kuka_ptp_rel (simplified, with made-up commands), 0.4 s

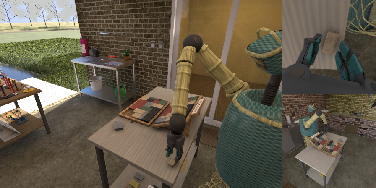R joints 134 -2 61 128 -62 -44 30, 388 173 60, 0 0 -100, -97 23 0, 46. Torso joints 566. Base. Camera 192 806 756, 49 -76 -43, -84 -54 -1

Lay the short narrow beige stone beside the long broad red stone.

PTP_REL {A1 0.15, A2 -0.86, A3 0.29, A4 -0.02, A5 0.32, A6 0.25, A7 0.94}
